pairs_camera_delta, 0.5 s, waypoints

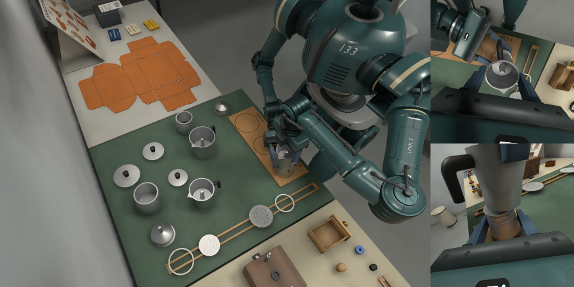R 244 68 996, 13 93 -34, -99 11 -8, 60. L 228 20 904, 11 52 85, 48 72 -51, 67. Base. Camera 1674, 0 -58 -82

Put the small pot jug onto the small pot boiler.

R: position x=+0 y=+0 z=+0 grip=-10 | L: position x=+7 y=+1 z=+8 rotation rx=+0.6 ry=+0.8 rz=-0.7 grip=-9 | base forward=+0 left=+0 turn_left=+0.0
